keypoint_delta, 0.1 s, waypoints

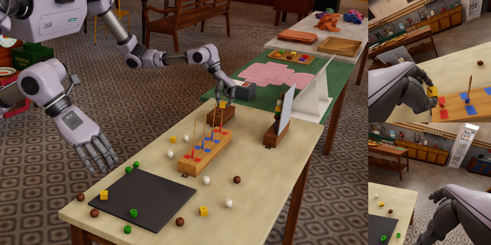R -188 524 906, 20 93 31, 75 6 -66, 96, tips 15 -12 123, 26 105 124, 5 106 125, -16 106 122, -40 102 103. L 206 672 1623, -10 97 -22, -97 -5 22, 10, tips 14 -29 124, 22 -63 125, 5 -45 63, -12 -42 56, -28 -40 51. Base. Camera 857, 2 43 90, 100 -6 0

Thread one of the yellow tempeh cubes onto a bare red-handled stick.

R500499500 L497572500514500497496498501t501493498i500506498m500500500r500501500l500501501 B500500500
